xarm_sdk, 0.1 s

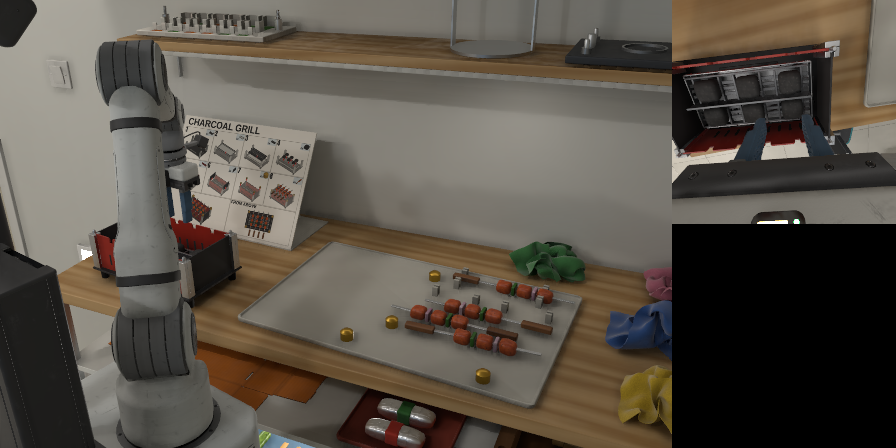R 409 361 1038, 0 0 -100, 8 -100 0, 44. Base. Camera -457 -775 1638, 71 57 -42, 61 -79 -3
arm.set_servo_cartesian([408.9, 361.1, 1038.2, -179.9, -0.1, 4.5])
arm.set_gripper_position(338)
base.move(0.0, 0.0, 0.0)

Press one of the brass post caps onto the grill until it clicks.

arm.set_servo_cartesian([413.4, 301.4, 1031.0, -179.9, -0.1, 4.0])
base.move(-0.1, 0.0, 0.0)
